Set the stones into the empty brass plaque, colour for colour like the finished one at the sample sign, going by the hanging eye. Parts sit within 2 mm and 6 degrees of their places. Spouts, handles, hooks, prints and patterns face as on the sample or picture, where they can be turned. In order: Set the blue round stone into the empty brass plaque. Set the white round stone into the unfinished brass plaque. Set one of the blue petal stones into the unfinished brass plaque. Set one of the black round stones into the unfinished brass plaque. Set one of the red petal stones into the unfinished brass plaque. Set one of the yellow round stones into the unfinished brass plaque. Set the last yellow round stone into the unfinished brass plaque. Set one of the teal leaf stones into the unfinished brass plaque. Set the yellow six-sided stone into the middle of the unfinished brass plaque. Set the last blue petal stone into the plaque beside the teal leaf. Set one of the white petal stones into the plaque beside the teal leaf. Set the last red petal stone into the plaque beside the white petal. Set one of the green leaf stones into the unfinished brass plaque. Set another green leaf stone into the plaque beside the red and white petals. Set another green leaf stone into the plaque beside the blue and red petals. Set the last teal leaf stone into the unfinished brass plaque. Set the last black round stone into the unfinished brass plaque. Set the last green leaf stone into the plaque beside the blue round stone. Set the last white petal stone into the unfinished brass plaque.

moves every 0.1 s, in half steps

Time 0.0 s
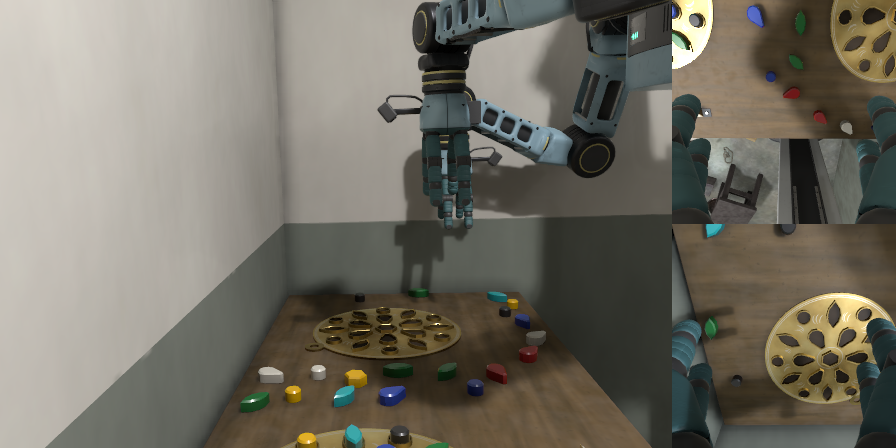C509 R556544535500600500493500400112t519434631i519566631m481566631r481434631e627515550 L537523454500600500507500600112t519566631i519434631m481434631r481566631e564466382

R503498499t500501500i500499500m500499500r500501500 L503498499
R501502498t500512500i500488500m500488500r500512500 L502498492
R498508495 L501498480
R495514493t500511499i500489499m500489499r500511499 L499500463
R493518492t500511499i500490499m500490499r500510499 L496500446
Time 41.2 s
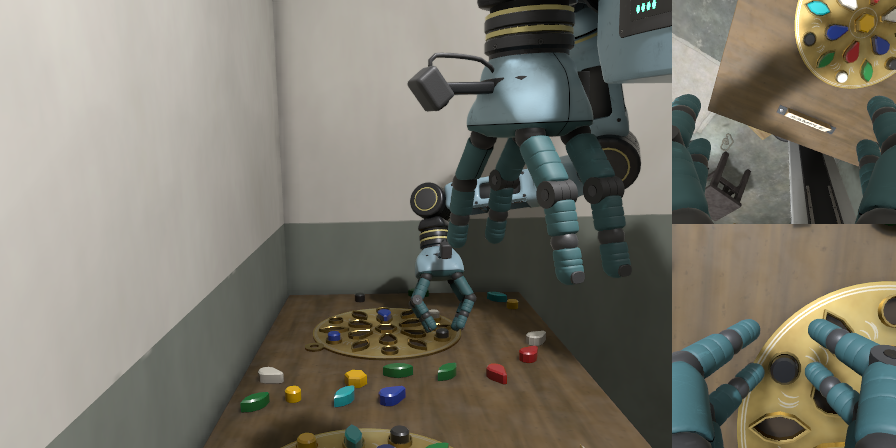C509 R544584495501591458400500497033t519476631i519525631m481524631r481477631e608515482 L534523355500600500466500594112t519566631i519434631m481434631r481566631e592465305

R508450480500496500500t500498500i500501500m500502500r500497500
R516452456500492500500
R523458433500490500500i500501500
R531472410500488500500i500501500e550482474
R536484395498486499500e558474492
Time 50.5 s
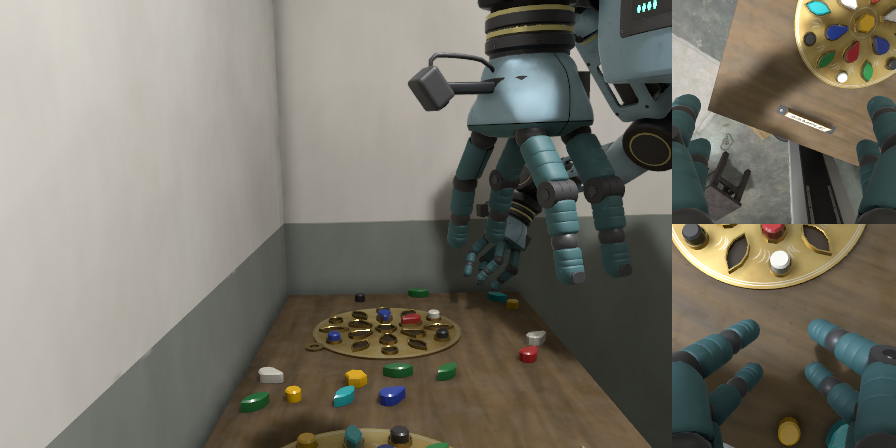C509 R573576537444581482469500595033t519476631i519524631m481524631r481476631e627506480 L534523355500600500466500594112t519566631i519434631m481434631r481566631e592465305

R599518540497516514500e505494512
R576524531496514512500
R550524521498510508500
R529520513
R513512505499504502500
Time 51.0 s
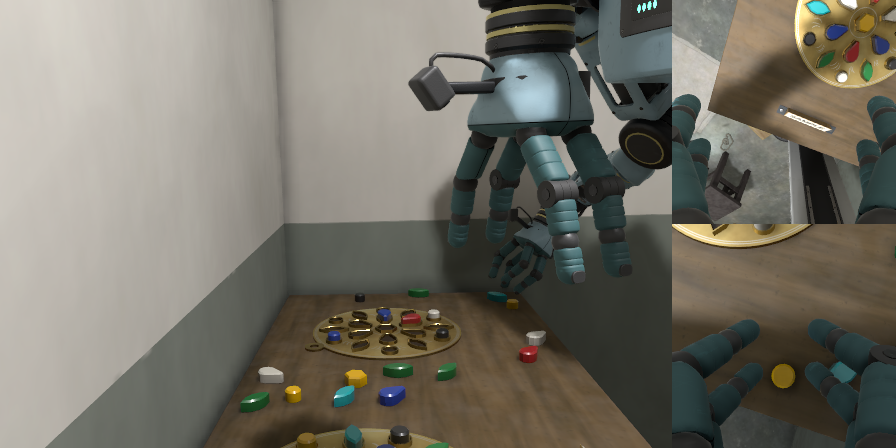C509 R585580543437576485477500597033t519476631i519524631m481524631r481476631e627505482 L534523355500600500466500594112t519566631i519434631m481434631r481566631e592465305

R506506501500502500500
hold
hold
R501514498500488500500
R501526498500478500500
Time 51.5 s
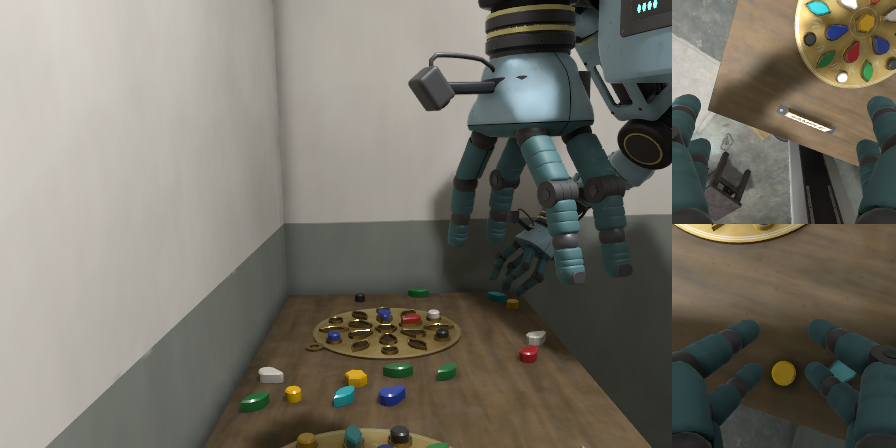C509 R585581543438576484475500597033t519476631i519524631m481524631r481476631e627506483 L534523355500600500466500594112t519566631i519434631m481434631r481566631e592465305

R501536498500478500500
R501536498
R501530498
R503520499
R503512499
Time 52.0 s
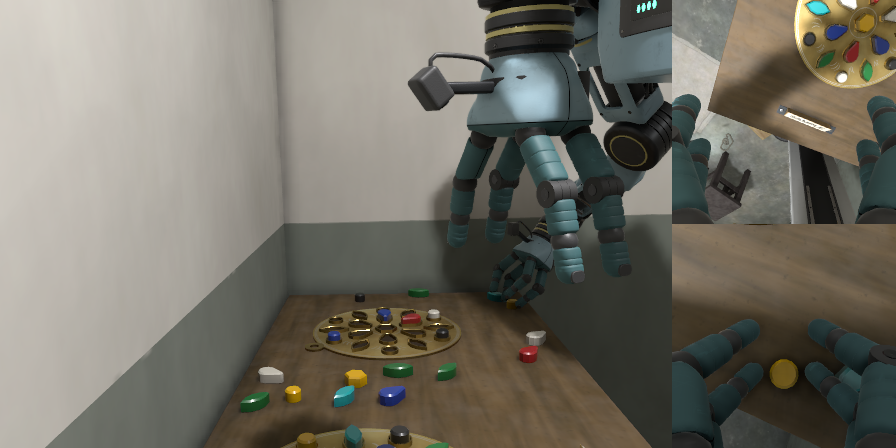C509 R585587542439576479467500595033t519476631i519524631m481524631r481476631e624506488 L534523355500600500466500594112t519566631i519434631m481434631r481566631e592465305

hold
hold
Rt500505500i500495500m500495500r500505500
hold
Rt500505500i500495500m500495500
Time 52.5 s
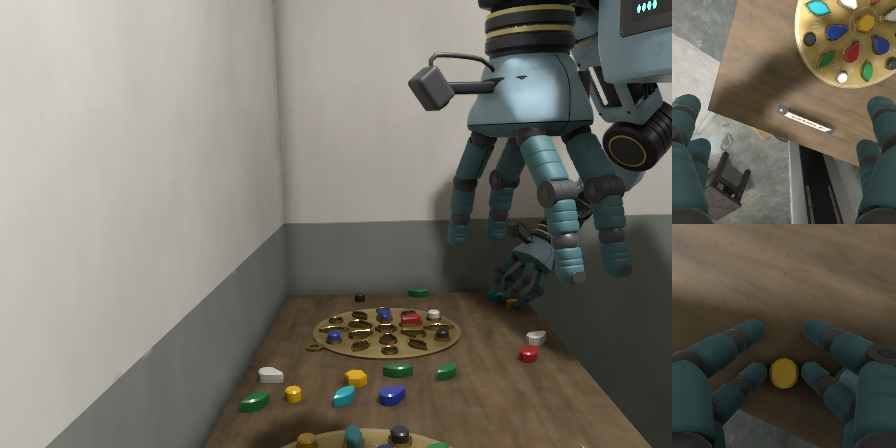C509 R585588542439576479467500594025t519480631i519521631m481521631r481479631e624507489 L534523355500600500466500594112t519566631i519434631m481434631r481566631e592465305

Rt500504500i500495500m500495500r500505500
Rt500506498i500491497m500491497r500508497
Rt500502500i500498500m500498500r500503500
R500498500t500506498i500491497m500489496r500510497
R500488500t500511496i500483493m500480492r500520492
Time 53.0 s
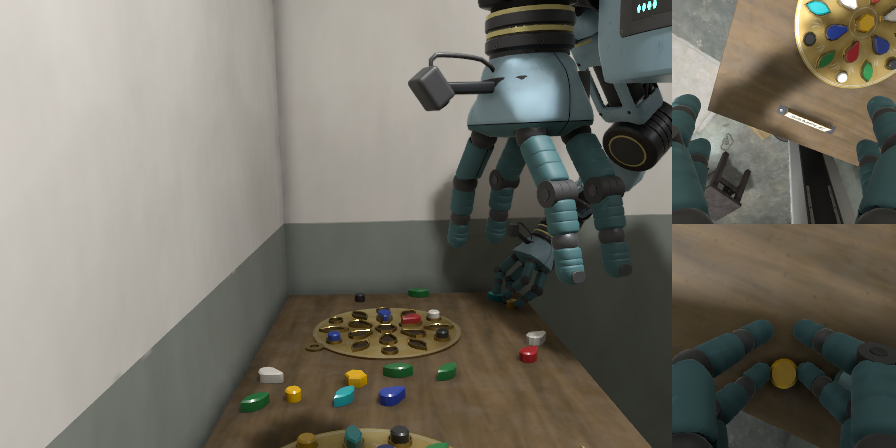C509 R585588542439576479467500595009t519487630i519512629m481517631r481482631e624507489 L534523355500600500466500594112t519566631i519434631m481434631r481566631e592465305

R500474500t500498501i500503501m500499500r500501500
R492460498i500508503
R478450495
R450448492500498500500r500502500
R422450489
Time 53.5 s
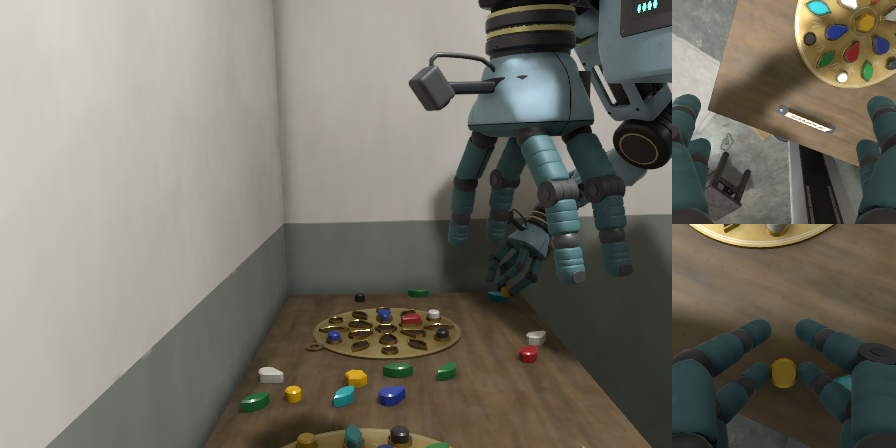C509 R581580542440577479467500594017t519483631i519516631m481518631r481481631e626506486 L534523355500600500466500594112t519566631i519434631m481434631r481566631e592465305

R394462483499496502500m500498500r500503500
R375474480499496502500
R364486479499496502500r500504499
R362492480m500497499
R360496479501496503500
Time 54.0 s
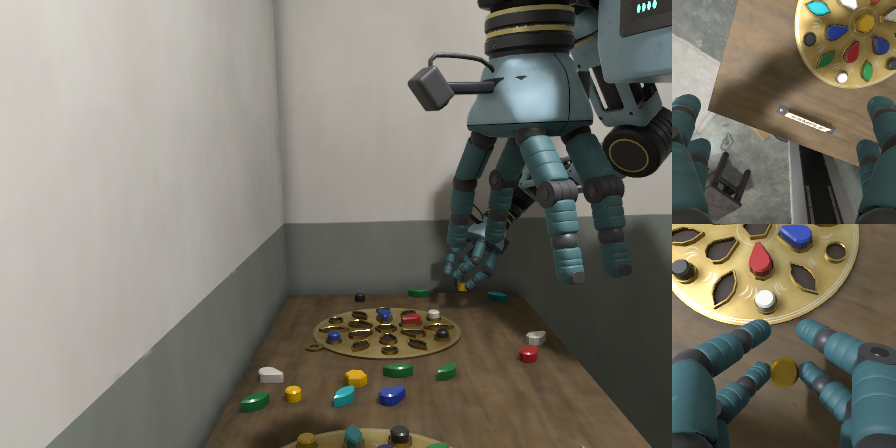C509 R556576537440577477465501594017t519483631i519516631m481518632r481482632e622509485 L534523355500600500466500594112t519566631i519434631m481434631r481566631e592465305

R360496479501496503500m500496499
R361496477502496501500r500504499
R361498477500496500500m500496499
R361498477500496500500m500495498e423524519
R362498480
